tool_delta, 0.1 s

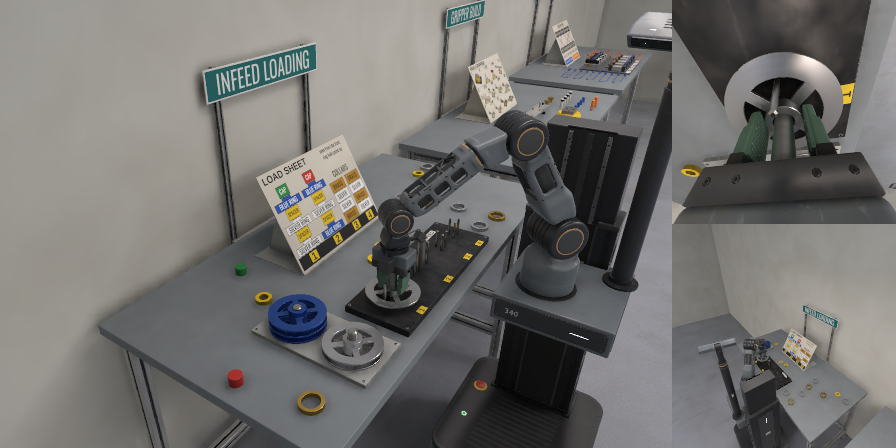R 132 758 1075, 1 100 0, 82 -1 -58, 44. Base. Camera 824, -1 48 88, 100 1 0

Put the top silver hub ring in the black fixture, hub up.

R500500498500500500509 B500500500
